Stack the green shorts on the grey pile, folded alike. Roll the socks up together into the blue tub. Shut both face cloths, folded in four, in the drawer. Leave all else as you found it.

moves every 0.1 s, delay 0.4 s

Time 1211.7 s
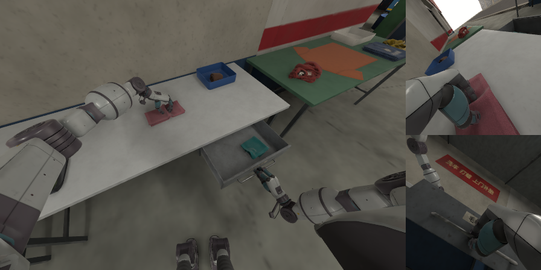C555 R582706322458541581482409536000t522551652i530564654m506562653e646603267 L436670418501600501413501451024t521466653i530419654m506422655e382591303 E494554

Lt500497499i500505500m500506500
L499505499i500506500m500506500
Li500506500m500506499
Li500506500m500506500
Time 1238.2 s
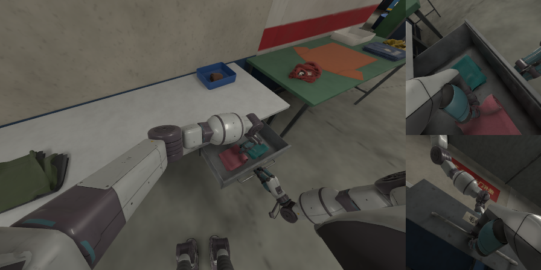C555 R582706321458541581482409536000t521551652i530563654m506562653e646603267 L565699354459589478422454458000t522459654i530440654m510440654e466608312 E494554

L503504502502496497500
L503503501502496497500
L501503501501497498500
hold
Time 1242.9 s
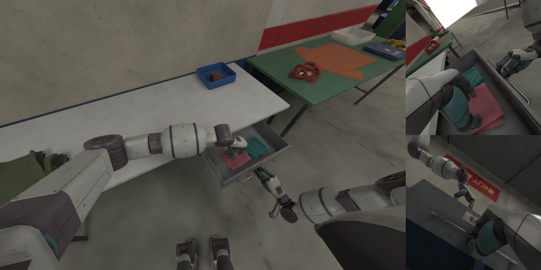C555 R582705321458541581482409537000t521551652i530563654m506562653e646603267 L546682340495600498412494453045t522475653i530409655m505409655e414612305 E494554

L493516500502501496500
L492519500503501495500
L492521500503501495500
L493523500503501495500
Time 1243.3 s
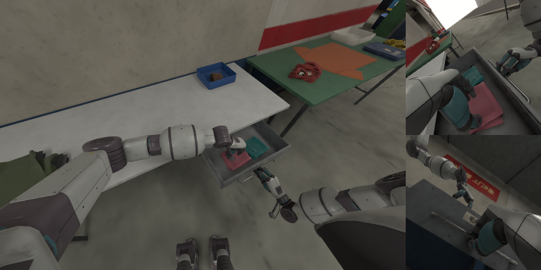C555 R582706321458541581482409537000t521551652i530563654m506562653e646603267 L545684340496600498412496453045t522475653i530409655m505409655e412613304 E494554

L494523500502501496500
L496521500502501497500
L498518500501501497500e499505495
L499515500e500503497
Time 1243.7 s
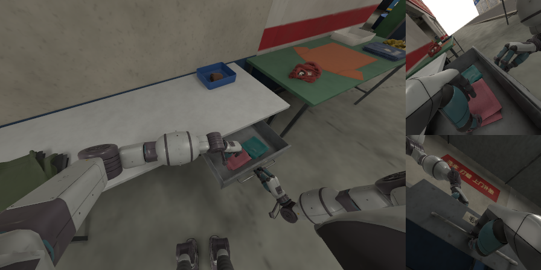C555 R582705321458541581482409537000t521551652i530563654m506562653e646603267 L542693340504600502411504454045t522475653i530409655m505409655e408618299 E494554

L499511501501500499500e500503497
L500506499
L500502499
hold
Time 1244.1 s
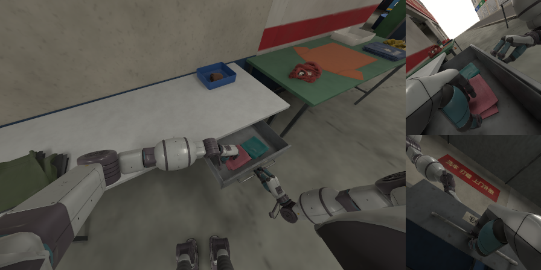C555 R582705321458541581482409537000t521551652i530563654m506562653e646603267 L541702341509600504411509456045t522475653i530409655m505409655e406621295 E494554

hold
L499502500501500498500
L499504500501500497500
L498506499501500496500
L498505500502500496500
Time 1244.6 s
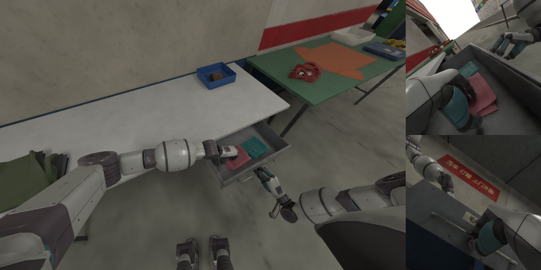C555 R582705321458541581482409537000t521551652i530563654m506562653e646603267 L541704341509599505411510456045t522475653i530409655m505409655e407622294 E494554

hold
hold
hold
hold
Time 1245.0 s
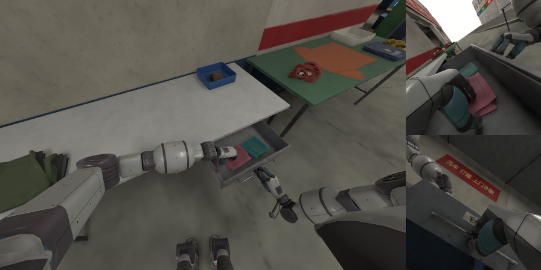C555 R582705321458541581482409537000t521551652i530563654m506562653e646603267 L540706340514599506411515456045t522475653i530409655m505409655e405623292 E494554

L500501500
L500503500
L501504500
L501504500
L501503500
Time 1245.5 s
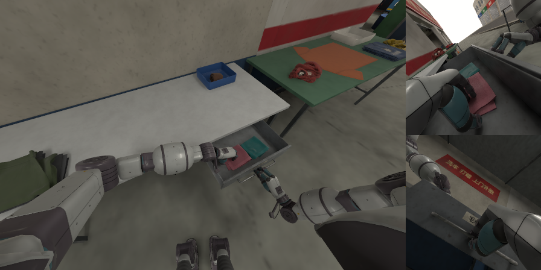C555 R582705321458541581482409537000t521551652i530563654m506562653e646603267 L540706341515599507412516456045t522475653i530409655m505409655e405624290 E494554

hold
hold
L500502500m501500499
Li499501500
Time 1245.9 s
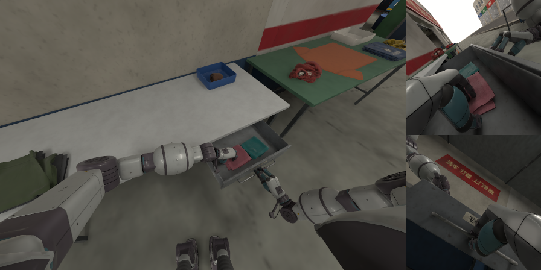C555 R582705322458541581482409537000t521551652i530563654m506562653e646603267 L541708341515599507412517456045t522475653i530409655m505409655e405625290 E494554

Lm501500500
hold
Lt500499501
Rm500496498
Lm500500501
Li501500500
Lt500497500i501502500m499501500
L499502500t500494500i500505500m499505500
Lt500493500i500505500m500506500
L499502499t500494499i500505500
L498502499t500494500i500505500m500506500
Li500505500m500506500
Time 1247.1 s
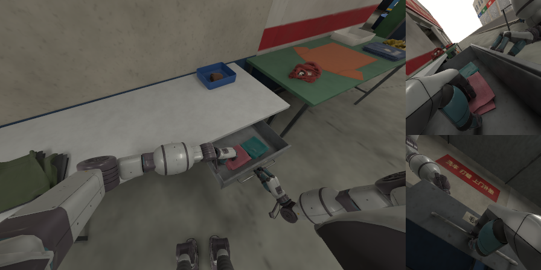C555 R582705322458541581482409537000t521551652i530563654m505562653e646603267 L541707341515599507412516456044t522474654i530410655m506409655e405625291 E494554

L498502499t500496500i500505500m500506500
Lt500495500i500505500m500506500
L498502499t500495500i500506500m500506500
L498503499t499495500i500506500m500506500
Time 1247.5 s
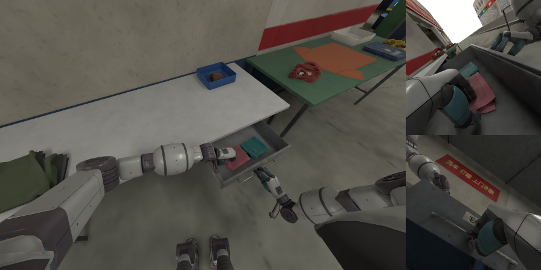C555 R582705321458541581482409537000t521551652i530563654m505562653e646603267 L540708340515599507412517456031t522467653i530416655m506415655e405625290 E494554

L498503499t499494500i500506500m500506500
L498503499t500494500i500506500m500506500
L497503499t500494499i500507499m500506499
Lt500493499i500508499m500507499
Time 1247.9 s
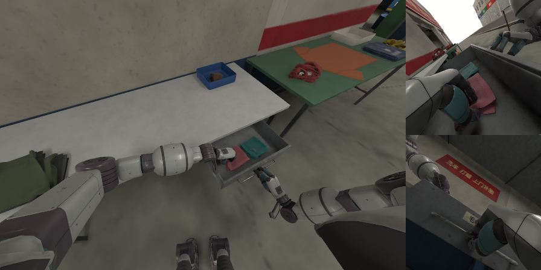C555 R582705322458541581482409537000t521551652i530563654m505562653e646603267 L540707340515599508412517456019t522461654i530421655m506422655e404625290 E494554

L498503499t500493499i500508499m500501499
L498503498t501491498i500506498m500503499
Lt502476492i499516494m500508497
L498503499t504464484i499524489m501513494
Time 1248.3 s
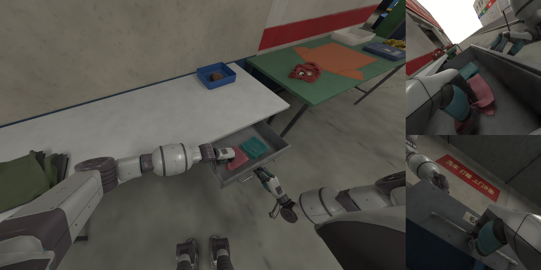C555 R582705322458541581482409537000t521551652i530563654m505562653e646603267 L539707340515599508412517456008t521456654i530427655m506428655e404625290 E494554

Lt505461482i499526488m501513494
hold
hold
Li499526488m501511495
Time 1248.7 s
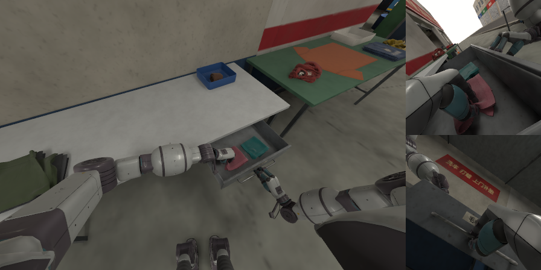C555 R582705321458541581482409537000t521551652i530563654m505562653e646603267 L539707340515599508412517456005t521455654i530429655m506429655e403625289 E494554

hold
hold
Ri499478489m501497498
L500500500500500500500
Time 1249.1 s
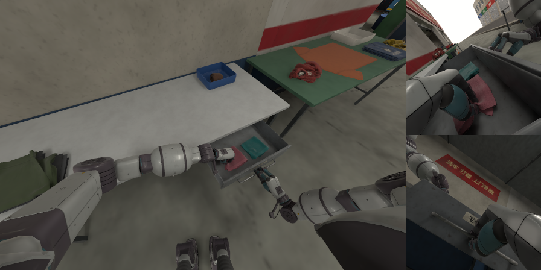C555 R582705322458541581482409537000t521551652i530563654m505562653e646603267 L539707340515599507412517456000t521452653i530430655m506433653e403625289 E494554

L500499500
L500498500
L500496500499499501500
L500493501
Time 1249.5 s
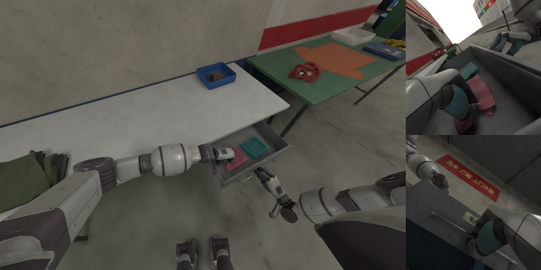C555 R582705322458541581482409537000t521551652i530563654m506562653e646603267 L539707340515599507412517456000t520452653i527430655m506433653e403625289 E494554

L501492501
L502491500
L503490500500500501500
L504489502
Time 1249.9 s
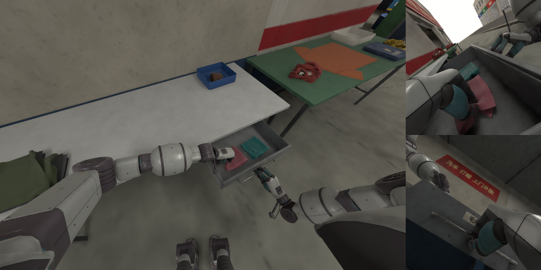C555 R582705321458540581482409536000t521551652i530563654m506562653e646603267 L538706340515599507412516456000t520452653i527430655m506433653e403624289 E494554

L505488503499500501500
L507488503499500502500
L509488504499500502500
L511489505
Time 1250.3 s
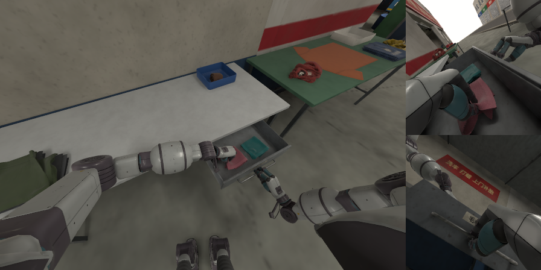C555 R582705321458540581482409536000t521551652i530563654m506562653e646603267 L539702340514599507412516456000t520452653i527430655m506433653e403623290 E494554

L510492506499500502500
L510495505
L511496506499500502500
L510498506
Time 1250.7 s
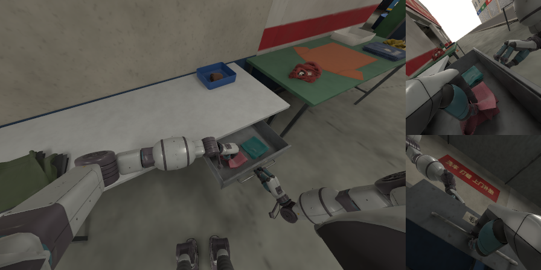C555 R582705321458540581482409536000t521551652i530563654m506562653e646603267 L542696342512599506411513456000t520452653i527430655m506433653e405621294 E494554

L510498505499500501500
L509499504499500501500e511495508
L508499505500500501500e510495508
L508499504500500501500
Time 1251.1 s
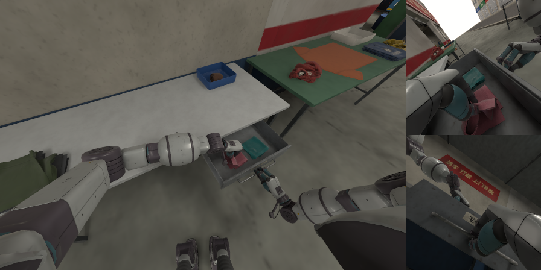C555 R582705321458540581482409536000t521551652i529563654m506562653e646603267 L547694344509600504411510456000t520452653i527430655m506434653e410620298 E494554

L507500503
L505499503500500501500
L503500502
hold
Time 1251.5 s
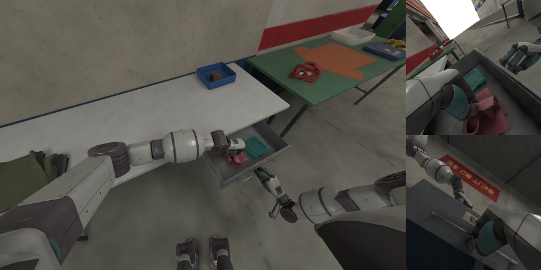C555 R582706322458540581482409536000t521551652i529563654m506562653e646603267 L550694346508600504411508456000t520452653i527430655m506434653e415618301 E494554

hold
L500499499
L501497500
L502494501
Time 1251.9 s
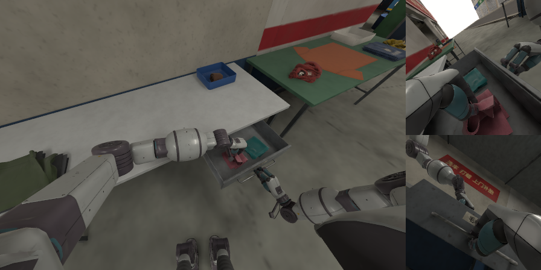C555 R582706321458540581482409536000t521551652i529563654m506562653e646603267 L552694347506600503411507456000t520452653i527430655m506434653e418617303 E494554

L504492502499500501500
L504492502
L504492502
L504491502
L506490503500500501500
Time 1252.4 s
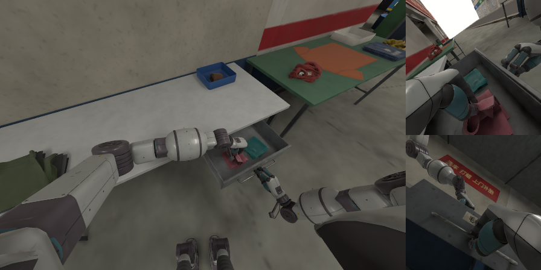C555 R582706321458540581482409536000t521551652i529563654m506562653e646603267 L553693347506600503411507456000t520452653i527430655m506434653e418617303 E494554

L507489503
L508489503499500501500
L509489504499500501500
Rt505532484m500496497 L510489506499500502500
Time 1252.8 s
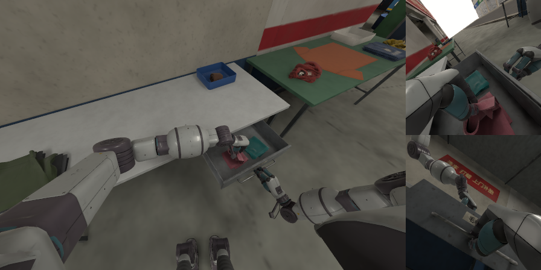C555 R582706321458540581482409536000t521551652i529563654m506562653e646603267 L555689348505600502411506456000t520452653i527430655m506434653e419615305 E494554

L511488507499500502500
L513488507499500503500
L514489508499500503500t506462482
Rm501497499 L515490508499500503500
